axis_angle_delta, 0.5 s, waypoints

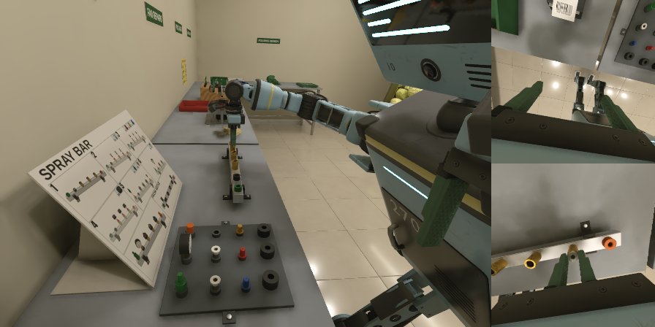R 464 -612 954, 0 0 -100, 1 -100 0, 20. L 316 245 1147, 0 0 -100, 0 -100 0, 110. Base. Camera 521 351 1303, -11 -90 -42, -99 10 4

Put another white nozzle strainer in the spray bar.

right position: 0.0 0.1 1.1; gripper: 3.3
base: 0.0 0.0 0.0
